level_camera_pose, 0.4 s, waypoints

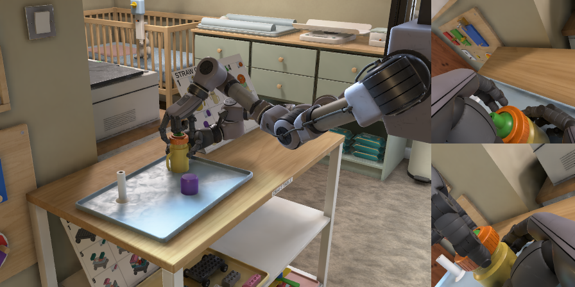R -107 569 1328, -36 28 -89, -93 0 37, 51, tips 14 15 124, 24 81 126, 5 81 126, -14 80 121, -34 75 110. L -110 514 1325, 0 100 0, 90 -1 44, 65, tips 15 -7 124, 24 -86 125, 5 -87 125, -11 -40 66, -27 -37 59. Base. Camera 631, 0 38 93, 100 -1 0
R473642582464528411407500537051t500500500i500500500m500500500r500500500l500500500 L473629581500600500590499544065t500500500i500500500m500500500r500500500l500500500 B500500500

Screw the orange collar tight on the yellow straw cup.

R473642582464528411407500537036t504540488i498479496m500485497r500494500 L472628581500600500550500587065t499500500m500499500
